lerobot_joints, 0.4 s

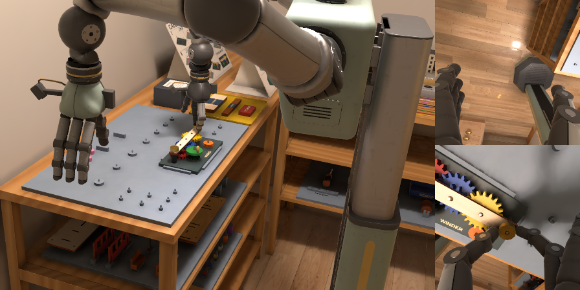R joints 104 68 -126 116 -66 -5 -163, 418 -373 80, 0 0 -100, 47 -88 0, 23, tips 0 -22 145, 23 98 133, 0 19 147, -23 103 129. L joints 152 58 -143 114 -83 27 -137, 447 392 326, 0 0 -100, 0 -100 0, 126, tips 0 76 145, 23 -74 147, 0 -74 147, -23 -74 147. Torso joints 790. Base. Camera 48 1259 806, 16 -89 -43, -98 -21 6
{"right_j1.pos": 104.2, "right_j2.pos": 67.9, "right_j3.pos": -126.5, "right_j4.pos": 116.1, "right_j5.pos": -66.5, "right_j6.pos": -5.1, "right_j7.pos": -162.8, "right_grip.pos": 18, "right_thumb_x.pos": 0.0, "right_thumb_y.pos": -21.6, "right_thumb_z.pos": 145.1, "right_index_x.pos": 23.0, "right_index_y.pos": 97.9, "right_index_z.pos": 133.2, "right_middle_x.pos": 0.0, "right_middle_y.pos": 19.0, "right_middle_z.pos": 146.7, "right_ring_x.pos": -23.0, "right_ring_y.pos": 102.9, "right_ring_z.pos": 128.7, "left_j1.pos": 151.8, "left_j2.pos": 58.4, "left_j3.pos": -142.9, "left_j4.pos": 113.6, "left_j5.pos": -82.6, "left_j6.pos": 26.9, "left_j7.pos": -137.2, "left_grip.pos": 100, "left_thumb_x.pos": 0.0, "left_thumb_y.pos": 75.7, "left_thumb_z.pos": 144.9, "left_index_x.pos": 23.0, "left_index_y.pos": -74.0, "left_index_z.pos": 146.6, "left_middle_x.pos": 0.0, "left_middle_y.pos": -74.0, "left_middle_z.pos": 146.6, "left_ring_x.pos": -23.0, "left_ring_y.pos": -74.0, "left_ring_z.pos": 146.6, "t1.pos": 790.1, "forward.pos": 0.0, "left.pos": 0.0, "turn_left.pos": 0.0}

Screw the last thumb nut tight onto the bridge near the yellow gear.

{"right_j1.pos": 104.1, "right_j2.pos": 68.3, "right_j3.pos": -125.7, "right_j4.pos": 116.6, "right_j5.pos": -67.2, "right_j6.pos": -5.1, "right_j7.pos": -128.5, "right_grip.pos": 3, "right_thumb_x.pos": 0.0, "right_thumb_y.pos": -12.5, "right_thumb_z.pos": 141.0, "right_index_x.pos": 23.0, "right_index_y.pos": 91.8, "right_index_z.pos": 138.3, "right_middle_x.pos": 0.0, "right_middle_y.pos": 4.7, "right_middle_z.pos": 140.7, "right_ring_x.pos": -23.0, "right_ring_y.pos": 93.4, "right_ring_z.pos": 136.5, "left_j1.pos": 152.1, "left_j2.pos": 58.3, "left_j3.pos": -142.8, "left_j4.pos": 113.5, "left_j5.pos": -83.0, "left_j6.pos": 27.2, "left_j7.pos": -137.4, "left_grip.pos": 100, "left_thumb_x.pos": 0.0, "left_thumb_y.pos": 75.7, "left_thumb_z.pos": 144.9, "left_index_x.pos": 23.0, "left_index_y.pos": -74.0, "left_index_z.pos": 146.6, "left_middle_x.pos": 0.0, "left_middle_y.pos": -74.0, "left_middle_z.pos": 146.6, "left_ring_x.pos": -23.0, "left_ring_y.pos": -74.0, "left_ring_z.pos": 146.6, "t1.pos": 786.8, "forward.pos": 0.0, "left.pos": -0.1, "turn_left.pos": 0.0}
